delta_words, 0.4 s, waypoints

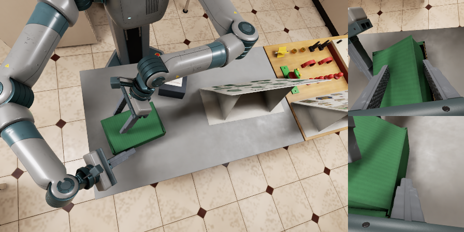R -69 714 66, 62 62 47, 44 22 -87, 0. L -109 642 168, -43 84 -34, -41 15 90, 67. Base. Camera 769, 13 95 29, 99 -14 0

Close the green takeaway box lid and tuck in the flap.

R right 0 tipaway 0 open 1 L left 7 down 22 away 14 tipaway 5 tipleft 2 open 23 B500500500
